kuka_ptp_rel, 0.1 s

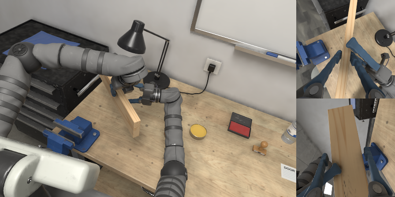R joints 53 4 -23 62 -101 101 -11, 598 88 203, -23 97 1, 0 1 -100, 124. L joints 114 13 -98 93 -140 130 74, 564 67 240, 37 37 -85, 71 -70 0, 27. Camera -64 -210 891, 69 16 -71, 31 -95 9

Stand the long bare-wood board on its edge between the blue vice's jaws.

R: PTP_REL {A1 0.31, A2 0.33, A3 0.00, A4 -0.51, A5 0.20, A6 0.44, A7 -0.46}
L: GRIP(0.0)
